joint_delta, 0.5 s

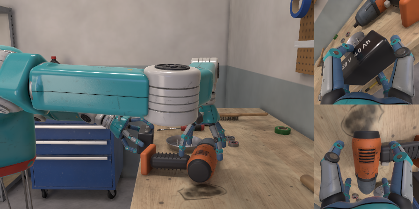R joints 59 72 -51 92 -94 94 139, 484 -411 977, 1 -1 -100, 30 95 -1, 125, tips 0 -70 123, 69 0 123, 0 69 124, -70 0 123. L joints 56 12 -63 90 -162 41 -46, 498 -152 941, 55 -72 -43, -78 -62 5, 126, tips 0 73 122, 46 0 123, 0 -68 123, -47 0 120. Torso joints 460. Camera -113 -848 1247, 68 71 -20, 72 -69 0

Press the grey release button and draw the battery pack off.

R460477478491459450502498t500503500i498500500m500499500r502500500 L485501502507476489503500t500501501i526500500m500495500r467500500
